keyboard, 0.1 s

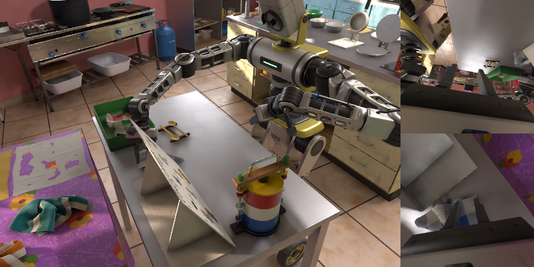R -245 720 904, 1 93 -37, -100 0 -3, 31. L 190 550 901, -26 71 66, -93 0 -37, 48. Base. Camera 757, -2 56 83, 100 4 0

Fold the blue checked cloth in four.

R> d1 f4
